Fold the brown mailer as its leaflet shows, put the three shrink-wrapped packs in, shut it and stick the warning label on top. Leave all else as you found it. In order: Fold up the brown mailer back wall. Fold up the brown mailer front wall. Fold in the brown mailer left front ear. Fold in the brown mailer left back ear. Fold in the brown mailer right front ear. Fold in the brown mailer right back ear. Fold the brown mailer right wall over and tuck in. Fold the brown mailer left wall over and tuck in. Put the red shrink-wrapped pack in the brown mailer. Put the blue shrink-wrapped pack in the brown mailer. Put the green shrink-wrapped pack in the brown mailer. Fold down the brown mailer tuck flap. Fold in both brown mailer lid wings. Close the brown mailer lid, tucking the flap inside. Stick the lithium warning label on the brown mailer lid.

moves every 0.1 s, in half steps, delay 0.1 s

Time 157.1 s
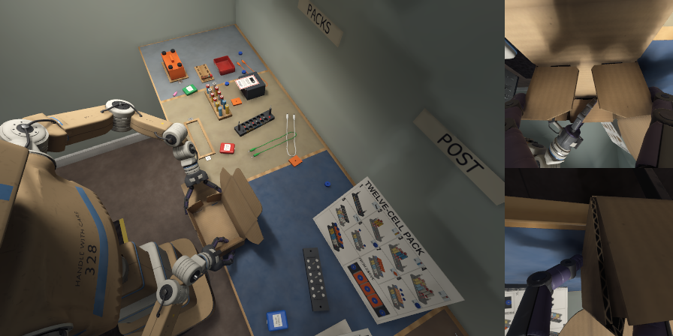C560 R487748301550575543445489583029t500486648i500531648e435708213 L462743345533569436589500546126t500579642i500416639e388673400

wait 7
L501496496
hold
hold
hold
hold
L501496498
hold
hold
hold
hold
hold
Rt500507498i500489498 L499494496
Rt500501500i500499500
Rt500498500i500502500
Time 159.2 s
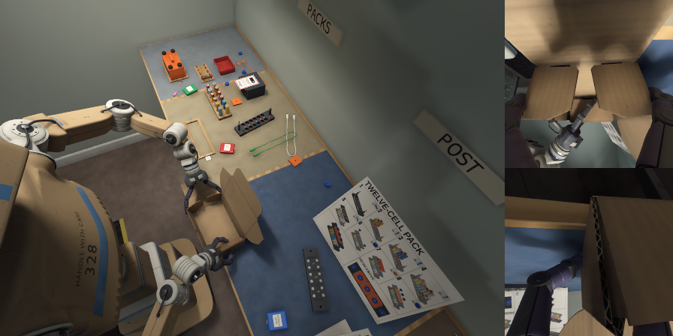C560 R487748301550575543445489583029t500486648i500532648e435708213 L462742345533569436589500546126t500579642i500416640e389673400

Rt500496500i500504500 L501498498t500477506i500546510
Rt500486498i500510499 Lt500468507i500547507
R496498501500500500500t500472496i500519498
Rt500478497i500514498
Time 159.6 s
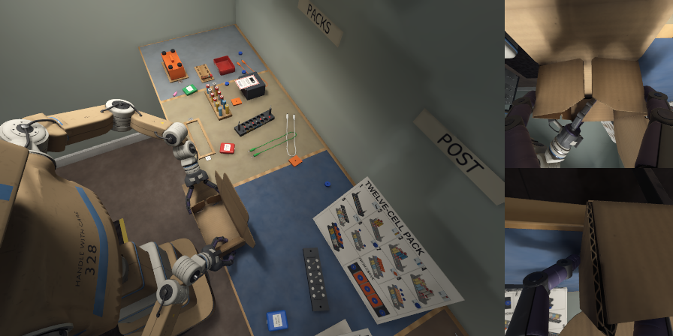C560 R487749301549575543444489582041t500479648i500536648e435708213 L462742345533569436589501546126t500573645i500428645e389673400

Rt500491499i500504499 L497500497502498500500
Rt500501500i500494499
Rt500503500i500490500
R500496498t500502500i500492500
